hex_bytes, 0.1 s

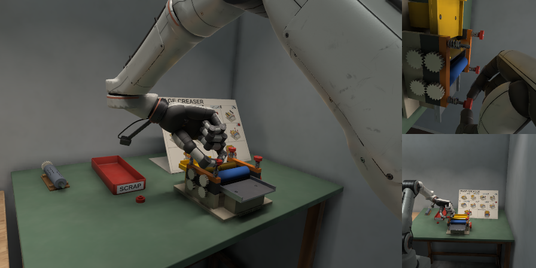R 68 199 611, 71 57 -41, 52 -3 85, 9, tips 24 44 154, 25 84 157, 9 65 89, -15 61 79, -31 60 73. Base. Camera 335, 2 20 98, 100 -8 0

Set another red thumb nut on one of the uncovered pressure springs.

81080480C800800800FFF800800800800800800800800800800800800800800800800800800
